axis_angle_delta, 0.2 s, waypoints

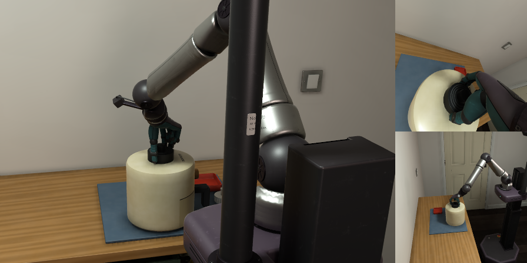R 635 67 218, 0 -1 -100, 75 -66 0, 68, tips 15 3 125, 24 87 125, 6 87 125, -10 42 56, -22 42 51. Base. Camera -693 472 778, 88 -34 -33, -35 -93 3

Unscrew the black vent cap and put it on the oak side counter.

position: -0.1 0.0 -0.1; rotation: 0.02 0.01 1.00 32.0; gripper: 5.3; thumb: 0.0 2.5 -0.2; index: -0.1 -1.2 -0.1; middle: 0.0 -1.2 -0.2; ring: 0.0 0.0 0.0; little: 0.0 0.0 0.0
base: 0.0 0.0 0.0
